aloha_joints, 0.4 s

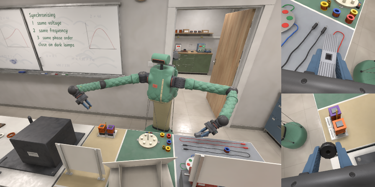R joints 79 55 -59 73 -63 101 -76, 862 -453 249, -11 63 -77, 98 18 0, 35. L joints 107 97 -116 112 -50 49 -63, 628 547 90, 41 -67 -62, -85 -53 0, 30. Torso joints 617. Base. Camera 1654 444 933, -81 -37 -45, -41 91 -1
[1.865, 1.684, -2.020, 1.947, -0.878, 0.850, -1.096, 0.27, 1.370, 0.956, -1.034, 1.269, -1.092, 1.766, -1.322, 0.32, 0.617, 0.000, 0.000, 0.000]

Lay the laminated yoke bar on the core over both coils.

[1.953, 1.635, -1.968, 2.003, -0.933, 0.895, -0.908, 0.00, 1.369, 0.955, -1.035, 1.266, -1.093, 1.765, -1.324, 0.00, 0.618, 0.000, 0.000, 0.000]
